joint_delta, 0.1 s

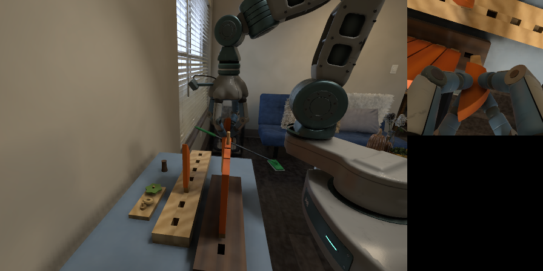R joints 59 -47 -18 136 1 63 108, 359 -191 220, -1 -1 -100, -52 -85 1, 17, tips 0 -18 156, 19 0 156, 0 19 157, -19 0 156. Torso joints 589. Base. Camera 374 371 405, 9 -94 -34, -100 -10 1

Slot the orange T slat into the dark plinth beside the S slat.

R480521483523496498604486t500522487i468500478m498466476r534500476 B500500500
